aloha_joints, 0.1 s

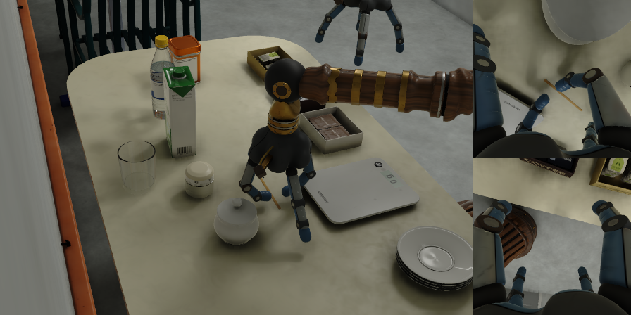R joints 29 41 -85 97 41 -98 137, 587 6 123, 1 2 -100, 25 -97 -1, 195, tips 0 -110 179, 109 0 179, 0 109 179, -109 0 179. L joints -103 -40 103 73 38 -85 -143, 587 602 16, -1 0 -100, 71 71 0, 24, tips 0 22 163, 144 0 160, 0 -21 163, -144 0 160. Torso joints 484. Camera 276 1533 847, 32 -73 -60, -91 -42 3
[-1.791, -0.691, 1.797, 1.274, 0.671, -1.484, -2.499, 0.12, 0.000, 0.022, 0.163, 0.144, 0.000, 0.160, 0.000, -0.021, 0.163, -0.144, 0.000, 0.160, 0.511, 0.720, -1.482, 1.696, 0.724, -1.703, 2.397, 1.00, 0.000, -0.110, 0.179, 0.109, 0.000, 0.179, 0.000, 0.109, 0.179, -0.109, 0.000, 0.179, 0.484]

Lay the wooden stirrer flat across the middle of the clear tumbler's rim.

[-1.796, -0.693, 1.775, 1.243, 0.678, -1.444, -2.498, 0.12, 0.000, 0.021, 0.162, 0.147, 0.000, 0.157, 0.000, -0.022, 0.163, -0.147, 0.000, 0.157, 0.511, 0.720, -1.482, 1.697, 0.724, -1.703, 2.397, 1.00, 0.000, -0.110, 0.179, 0.109, 0.000, 0.179, 0.000, 0.109, 0.179, -0.109, 0.000, 0.179, 0.484]
